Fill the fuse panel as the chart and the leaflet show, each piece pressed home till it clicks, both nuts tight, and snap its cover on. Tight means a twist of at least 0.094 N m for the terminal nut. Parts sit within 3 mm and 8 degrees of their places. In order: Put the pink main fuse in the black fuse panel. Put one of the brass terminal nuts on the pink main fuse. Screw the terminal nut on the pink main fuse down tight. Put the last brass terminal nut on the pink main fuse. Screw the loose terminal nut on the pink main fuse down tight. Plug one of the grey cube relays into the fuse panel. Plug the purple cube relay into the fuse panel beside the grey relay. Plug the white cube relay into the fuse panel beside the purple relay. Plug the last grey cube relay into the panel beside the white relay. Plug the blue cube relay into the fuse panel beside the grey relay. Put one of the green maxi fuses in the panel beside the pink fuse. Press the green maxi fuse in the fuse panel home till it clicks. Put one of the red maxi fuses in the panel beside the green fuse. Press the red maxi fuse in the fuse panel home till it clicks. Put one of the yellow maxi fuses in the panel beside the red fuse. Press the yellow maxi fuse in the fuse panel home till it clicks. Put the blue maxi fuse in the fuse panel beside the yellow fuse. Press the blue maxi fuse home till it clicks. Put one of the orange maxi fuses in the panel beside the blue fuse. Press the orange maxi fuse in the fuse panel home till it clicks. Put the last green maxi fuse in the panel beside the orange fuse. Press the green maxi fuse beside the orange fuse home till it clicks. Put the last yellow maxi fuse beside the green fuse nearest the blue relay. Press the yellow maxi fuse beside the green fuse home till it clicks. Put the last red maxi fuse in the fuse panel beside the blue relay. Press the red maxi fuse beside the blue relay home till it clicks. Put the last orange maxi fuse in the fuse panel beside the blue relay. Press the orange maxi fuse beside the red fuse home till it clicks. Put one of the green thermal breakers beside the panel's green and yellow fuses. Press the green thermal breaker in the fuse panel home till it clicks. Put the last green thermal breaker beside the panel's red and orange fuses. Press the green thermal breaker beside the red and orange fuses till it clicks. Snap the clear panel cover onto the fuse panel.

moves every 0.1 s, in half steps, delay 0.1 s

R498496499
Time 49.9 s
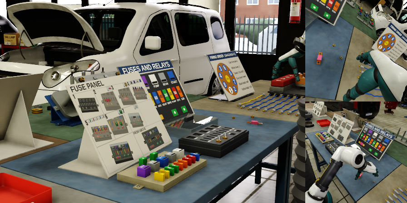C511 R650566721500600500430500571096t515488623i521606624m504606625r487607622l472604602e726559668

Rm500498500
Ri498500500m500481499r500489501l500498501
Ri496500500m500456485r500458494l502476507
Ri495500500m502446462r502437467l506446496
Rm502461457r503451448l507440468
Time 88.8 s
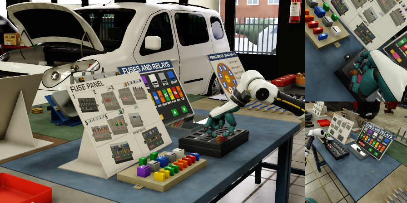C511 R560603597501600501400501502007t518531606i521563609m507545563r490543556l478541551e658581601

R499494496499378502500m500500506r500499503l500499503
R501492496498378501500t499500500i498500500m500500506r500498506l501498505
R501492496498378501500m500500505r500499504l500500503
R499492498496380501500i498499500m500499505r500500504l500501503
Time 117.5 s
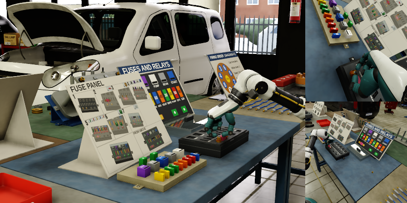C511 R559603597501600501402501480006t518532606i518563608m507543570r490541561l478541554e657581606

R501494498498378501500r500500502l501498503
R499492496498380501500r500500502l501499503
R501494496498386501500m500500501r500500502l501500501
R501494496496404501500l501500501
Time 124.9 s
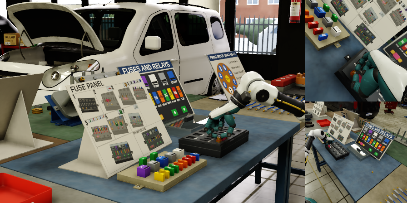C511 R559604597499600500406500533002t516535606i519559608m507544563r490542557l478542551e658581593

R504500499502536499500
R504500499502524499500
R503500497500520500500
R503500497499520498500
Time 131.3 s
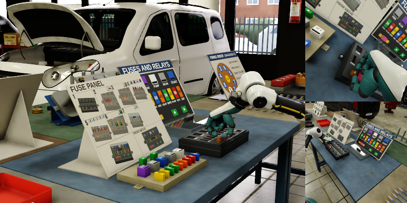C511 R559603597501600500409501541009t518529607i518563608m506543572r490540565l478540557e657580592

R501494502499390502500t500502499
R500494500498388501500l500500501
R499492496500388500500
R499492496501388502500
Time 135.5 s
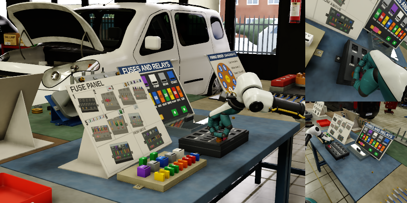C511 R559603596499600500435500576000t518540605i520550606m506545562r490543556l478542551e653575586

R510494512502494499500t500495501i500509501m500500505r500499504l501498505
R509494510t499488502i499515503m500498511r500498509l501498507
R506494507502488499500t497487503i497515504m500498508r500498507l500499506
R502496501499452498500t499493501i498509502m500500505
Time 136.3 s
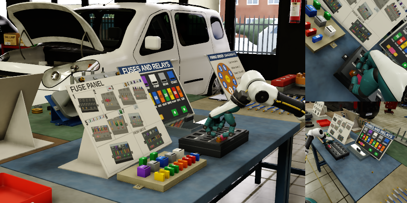C511 R559603597501600501401500516010t517529606i518565608m506543574r490540566l478539560e658581598

R499496498498392501500
R499494498498392501500i500499500
R501496496498392501500
R501502496498394501500
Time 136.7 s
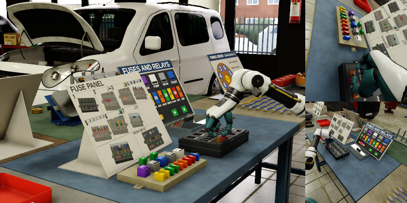C511 R559603597500600501417501444008t517530606i518564608m506543574r490540566l479539560e653578614

R501504498498406501500
R501502498498444501500t500501500
hold
hold
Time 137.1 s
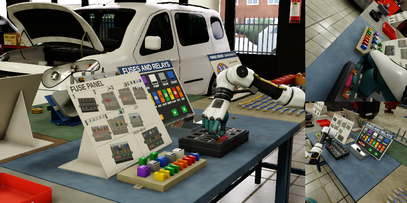C511 R559604597499600501449500414007t517531606i518564608m506543574r490540566l479539560e646572618

hold
Rt500501501i500498500
R502498499500502500500t500504501i500495500
R502498499500504500500
R502498499500508500500i500495499
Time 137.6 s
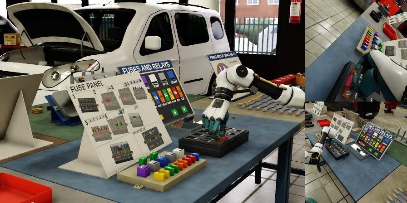C511 R559604597500600500448500415003t517534606i518561608m506543574r490540566l479539560e646572618

R502500499500528500500i500500499
R504500499500548500500t500501500i500500499
R504500499500558500500t501504497i501493496m500500499r500500499l500500499
R504500499500560500500t503510494i503486493m500500497r500500497l501500497
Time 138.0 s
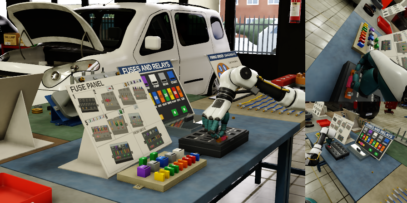C511 R559604597500600500434500425001t517535606i518560608m506544574r490540566l479539560e649575617

R504500499500562500500t503516490i504481489
R506498498500562500500m500500497r500500497l501501497
R506500498500562500500t504518489i502481488m500500497r500500497
R506500498500562500500i503482489m500500497r500500497l500500498
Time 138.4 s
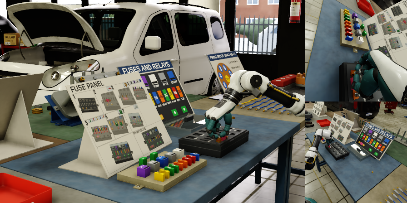C511 R559604597500600500407500463001t515535606i519558608m506544571r490540562l479540556e656581609

R506500498500562500500t506518489m500500497r500500497l500500498
R506500498502562499500
R506500498502562499500m500500497r500501497l500501498
R506500498500562500500
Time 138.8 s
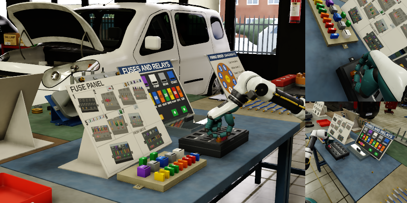C511 R559604597500600500400500505001t514535606i519558608m506544567r490540559l479540554e658582599

R506500498500562500500t508518488m500500497l500501498
R502496499500500500500m500501498r500501499
hold
hold
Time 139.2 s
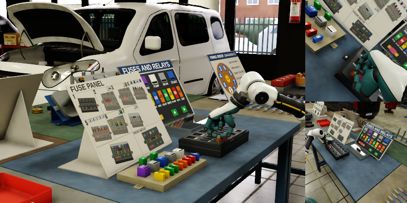C511 R559604597500600500404500528001t513535606i519558608m506544564r490541557l478541552e658581595

Rm500501499r499501499l500501499
hold
Rt507518489i503484490
R504496499500500500500t504509495i501492496
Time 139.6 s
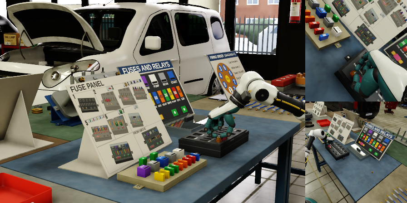C511 R559604597500600500402500520001t515535607i519558608m506545563r490542556l478542551e658581597

R504494499502496499500t500499500i501500500m500499501r501500501l500499501
R503492497500468500500t499497500i501502500
R503490495500426500500t499495501i500504500
R501490498501396502500t499497500i499504500m500500501r500499501
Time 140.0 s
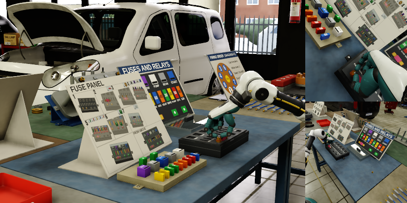C511 R559604597500600500400500506003t515533606i519559608m506545564r491542557l478541551e658582602

R500492500501384502500t501499500m500499505r499499502l500500503
R499496498498384501500t502500500m500499507r499498506
R499504496498384501500t502500500m500499507l501499503
R501504496498412501500i499500500m500500505r500500504l501497504
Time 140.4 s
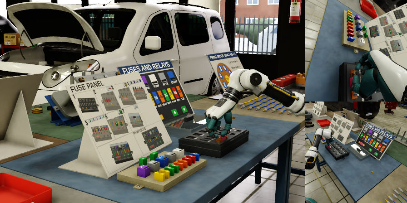C511 R559604597500600501419501441006t516531607i518562608m506543568r490541560l478541554e653578614

R501498498498456501500t501500500r500501503l501498504
R503498497r500500502
Rr500500502
Rl500500501
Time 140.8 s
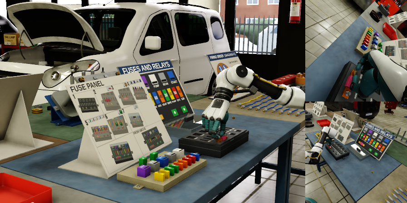C511 R559604597500600500448500414006t517532606i518563608m506543573r490541565l479539558e646572618

Rt501505500i501494499m500500501r500500501
Rt500504500
R502498499500502500500t500504500i501495500
R502498499500504500500t500498500i500499500
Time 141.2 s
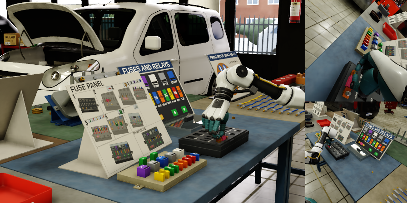C511 R559604597500600500448500415001t518534606i518559608m507543574r490540566l478539559e646572618

R502500499500510500500t500506497i501493496m500500499r500500498l501501499
R502500499500530500500t502513492i503487491m500500497r500500497l501501497
R504498501500548500500i503486492r500500497
R504498501501558502500t502515492i503485491m500500497r500500497l500500498
